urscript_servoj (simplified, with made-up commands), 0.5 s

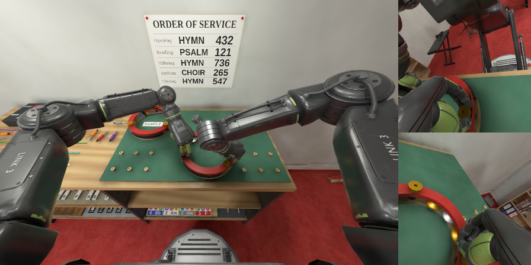R joints 104 19 -112 117 79 -102 155, 404 -108 68, -1 1 -100, 52 -86 -1, 0, tips 22 48 119, 22 57 124, 5 46 119, -10 43 56, -22 42 51. L joints 89 27 -96 79 128 -85 -93, 433 73 68, -1 1 -100, 79 61 0, 14, tips 10 -33 123, 24 -57 124, 6 -68 125, -10 -43 56, -22 -42 50. Torso joints 346. Base. Head 0 46. Camera 104 0 516, 70 0 -72, 0 -100 0
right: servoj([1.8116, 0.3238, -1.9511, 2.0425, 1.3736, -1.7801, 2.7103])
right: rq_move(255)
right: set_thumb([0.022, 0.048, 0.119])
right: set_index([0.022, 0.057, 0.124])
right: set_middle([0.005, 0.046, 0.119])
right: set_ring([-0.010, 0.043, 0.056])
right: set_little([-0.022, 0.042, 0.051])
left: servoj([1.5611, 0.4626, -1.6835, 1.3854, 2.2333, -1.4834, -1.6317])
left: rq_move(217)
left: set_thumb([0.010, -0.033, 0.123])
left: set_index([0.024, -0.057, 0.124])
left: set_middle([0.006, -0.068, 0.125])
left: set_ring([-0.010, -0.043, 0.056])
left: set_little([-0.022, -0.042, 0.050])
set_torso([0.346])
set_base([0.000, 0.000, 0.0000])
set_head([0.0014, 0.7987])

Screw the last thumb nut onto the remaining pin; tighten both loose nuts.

right: servoj([1.8289, 0.3328, -1.9390, 2.0594, 1.3789, -1.7840, 2.6862])
right: rq_move(167)
right: set_thumb([0.015, 0.020, 0.125])
right: set_index([0.024, 0.073, 0.125])
right: set_middle([0.006, 0.075, 0.125])
right: set_ring([-0.010, 0.040, 0.066])
right: set_little([-0.021, 0.040, 0.060])
left: servoj([1.5604, 0.4631, -1.6825, 1.3851, 2.2339, -1.4844, -1.6314])
left: rq_move(255)
left: set_thumb([0.009, -0.058, 0.113])
left: set_index([0.023, -0.053, 0.123])
left: set_middle([0.006, -0.052, 0.118])
left: set_ring([-0.011, -0.042, 0.057])
left: set_little([-0.021, -0.041, 0.051])
